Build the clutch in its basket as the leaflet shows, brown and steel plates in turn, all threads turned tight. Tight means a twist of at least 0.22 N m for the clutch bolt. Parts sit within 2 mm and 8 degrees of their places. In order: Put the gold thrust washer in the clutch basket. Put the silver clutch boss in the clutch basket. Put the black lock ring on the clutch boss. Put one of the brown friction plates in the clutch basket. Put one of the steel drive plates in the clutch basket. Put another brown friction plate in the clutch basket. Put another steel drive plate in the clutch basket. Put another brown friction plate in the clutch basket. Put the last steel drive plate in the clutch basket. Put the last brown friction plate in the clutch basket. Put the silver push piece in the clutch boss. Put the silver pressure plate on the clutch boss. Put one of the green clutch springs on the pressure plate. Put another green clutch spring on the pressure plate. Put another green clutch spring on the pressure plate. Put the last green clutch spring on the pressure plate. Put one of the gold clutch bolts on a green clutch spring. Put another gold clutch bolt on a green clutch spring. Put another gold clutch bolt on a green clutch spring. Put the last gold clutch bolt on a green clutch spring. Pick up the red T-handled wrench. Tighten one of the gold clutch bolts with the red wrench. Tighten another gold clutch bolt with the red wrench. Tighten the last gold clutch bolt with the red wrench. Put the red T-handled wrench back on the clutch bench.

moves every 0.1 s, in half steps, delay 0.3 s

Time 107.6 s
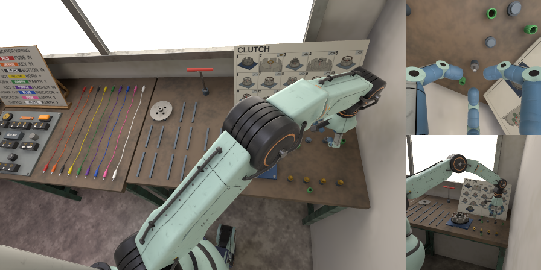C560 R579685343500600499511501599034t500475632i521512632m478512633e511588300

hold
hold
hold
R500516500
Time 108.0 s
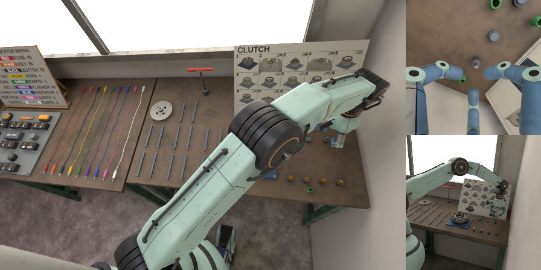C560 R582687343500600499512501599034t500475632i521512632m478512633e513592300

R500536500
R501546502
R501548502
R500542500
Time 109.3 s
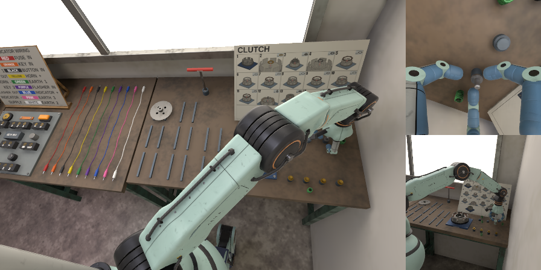C560 R582700343500600500511500599034t500475632i521512632m478512633e515599302

Rt500503500i496498500m505498500
Rt500503500i496498500m504497500
Rt500504500i496498500m504497500
Rt500504500i496498500m504497500
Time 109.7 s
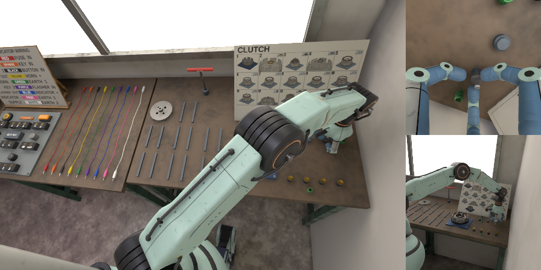C560 R582700343500600500511500599022t500480633i517510632m484510633e515599302

Rt500504500i501500500m500500499
Rt500504500i500500499
Rt500504500
Rt500504500
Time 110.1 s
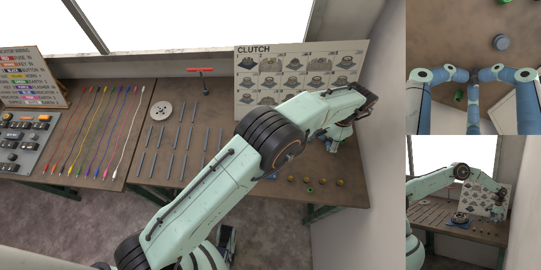C560 R582699344500600500511500599015t500485633i515508633m487507634e515599302

Rt500504500
Rt500505500
Rt500500499
Rt500501499i496498498m504498498
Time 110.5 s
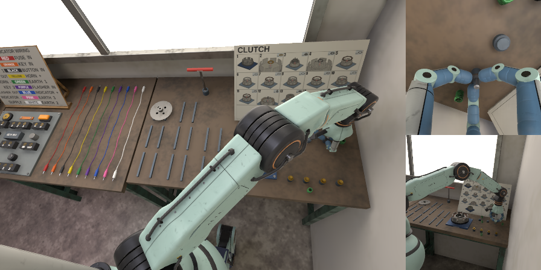C560 R582700343500600500511500599013t500490633i515509633m486508632e515599302

Rt500502497i493496496m507496496
Ri494497497m506497497
hold
hold
hold
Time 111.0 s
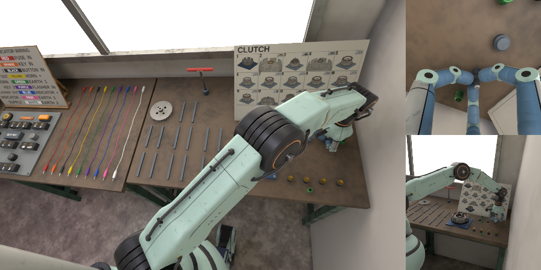C560 R582700343500600500511500599012t500491632i515508633m486508632e515599302

hold
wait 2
R500498500
R500484500
R500466500
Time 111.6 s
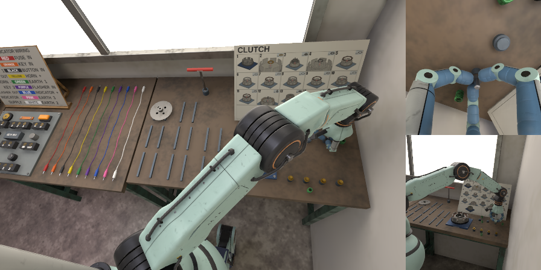C560 R582700343500600500511500599012t500491632i515508633m486507633e515599302

R499448498
R492438493
R464442476
R432452460498502501500
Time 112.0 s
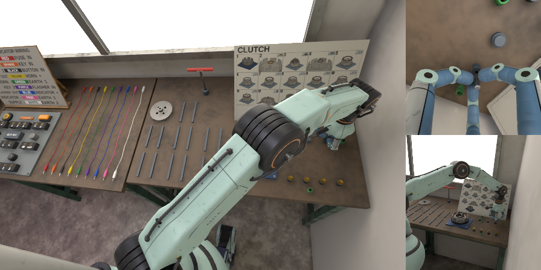C560 R582695343500600500511500599012t500491632i515508633m486507633e514597301

R410462453
R402468458500502500500
R398474465
R394478469499504503500
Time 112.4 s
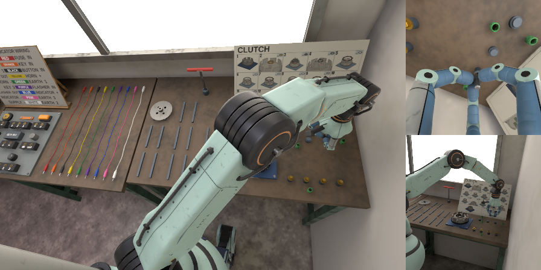C560 R572683337500600500512500599012t500491632i515508633m486507633e507582298

R392482477
R391486484
R390490494498502501500
R391496501499504503500
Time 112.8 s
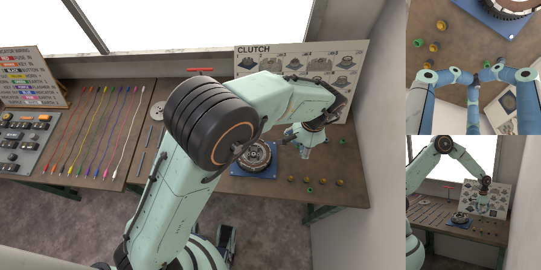C560 R549678330501600500514500599012t500491632i515508633m486507633e492564292

R395506508
R406516513499502503500
R436526512
R465528508
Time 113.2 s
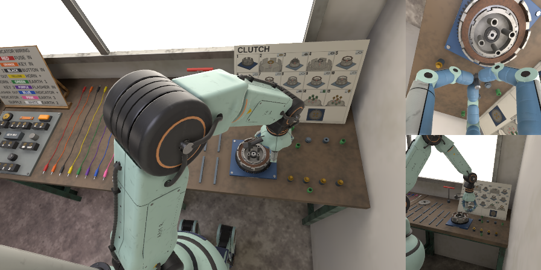C560 R526676329500600500516500599012t500491632i515508633m486507633e478555288

R486518503
R496506502
hold
Rt500502499i494497496m507498496
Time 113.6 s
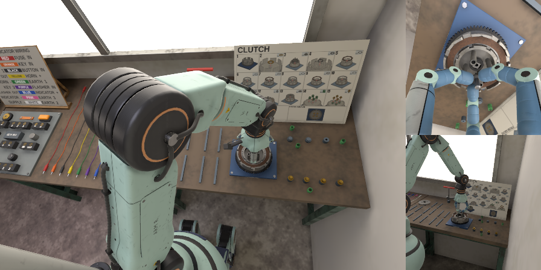C560 R514681331500600499517501599012t500491632i515508633m486507633e472553290

R500500500502500499500
R500502500506500499500
R502504499511500499500
R502510499
R502516499
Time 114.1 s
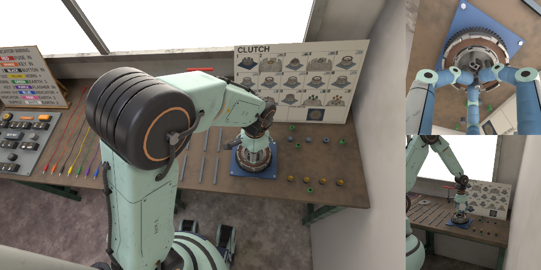C560 R514681331500600500517500599012t500491632i515508633m486507633e473554290

R500520500
R500520500
R500516500
R500512500
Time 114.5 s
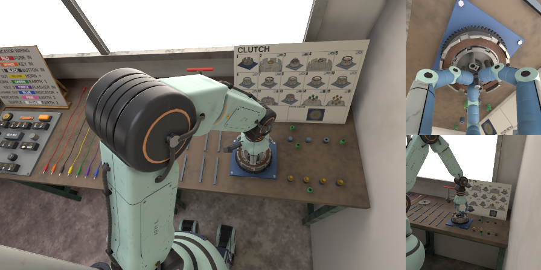C560 R514683331500600505517495598012t500491632i515508633m486507633e473554290

R501510502
R501508502
R500506500
R500506500
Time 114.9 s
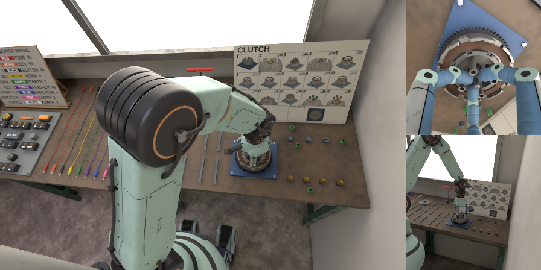C560 R514687331500600505517495598012t500491632i515508633m486507633e475555292

hold
hold
hold
R500506500
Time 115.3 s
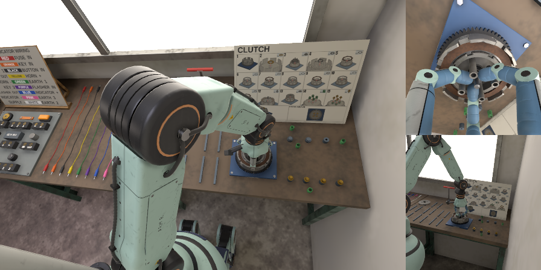C560 R514688331500600505517495598012t500491632i515508633m486507633e475556292

R500510500
R501508502
hold
hold
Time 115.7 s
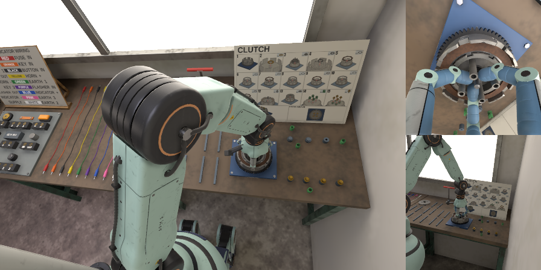C560 R514689331500600505517495598012t500491632i515508633m486507633e476556293

Rt500502499i495499497m504498497
Rt500501500i498500499m502499499
Rt500499500i501501500m499501500
Rt500497500i503502500m497502500
Rt500494500i505503500m495503500
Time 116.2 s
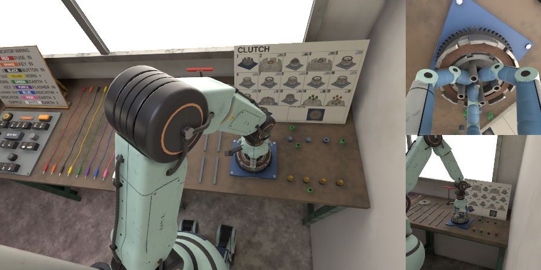C560 R514690331500600505517495598012t500491632i515507633m486507633e476557293

Rt500489500i507505500m493505500
Ri506506500m493505500
Ri505505500m495505500
Ri503505500
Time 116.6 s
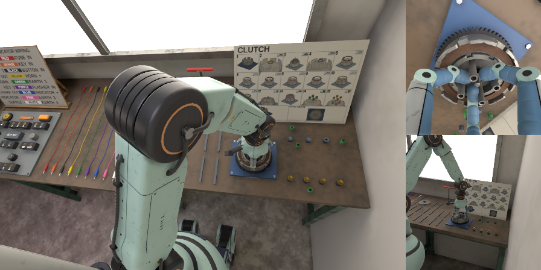C560 R514690331500600505517495598017t500488632i518508633m484508633e476557293

R498494501i497501500m502500500
R498484501t500501500i497500499m503499499
R500474500t500504498i493497497m506497497
R500466500i494497497m506497497
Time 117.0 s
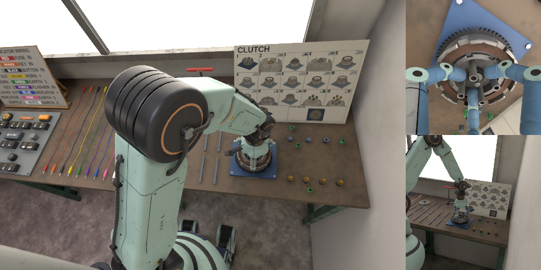C560 R514690331500600505517495598032t500480632i524512632m478512632e476557293

R500462500
R500462500500500500500
R500468500
R500478500t500496503i501501503m498501503
